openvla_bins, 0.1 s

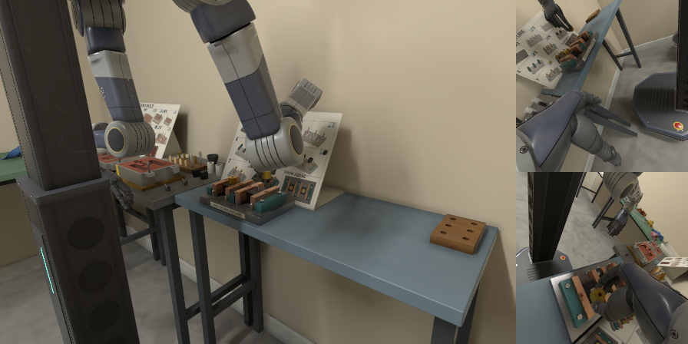R 24 -5 891, 5 95 29, -99 1 15, 18, tips 14 30 124, 24 64 125, 6 62 125, -10 43 56, -22 42 50. L -463 106 962, 4 95 30, -100 4 1, 96, tips 15 12 123, 21 -106 124, 4 -106 125, -13 -107 122, -28 -104 102. Base. Camera 1203, -4 -95 -30

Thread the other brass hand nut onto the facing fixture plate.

122 130 130 129 119 125 10 128 128 128 128 128 128 128 128 128 128 128 128 128 128 128 128 128 128 128 128 128 255 128 128 128 128 128 128 128 128 128 128 128 128 128 128 128 128 128 128
